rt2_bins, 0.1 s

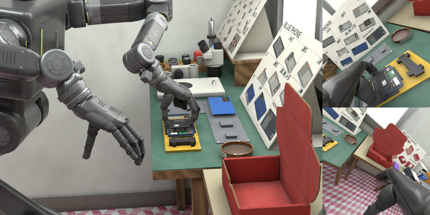R 375 -391 868, 0 0 -100, 100 0 0, 96, tips 15 -12 123, 21 106 124, 4 106 125, -13 107 122, -28 104 102. L 467 21 780, 2 0 -100, -98 -18 -2, 54, tips 15 -11 124, 24 -80 126, 7 -80 125, -10 -42 56, -22 -41 51. Base. Camera 649 -1332 1329, -16 92 -35, 99 15 -5

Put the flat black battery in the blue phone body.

0 128 128 128 128 128 128 0 128 128 128 128 128 128 128 128 128 128 128 128 128 128 128 128 128 128 128 128 128 151 127 129 128 129 127 128 128 128 128 128 128 128 128 128 128 128 128 128
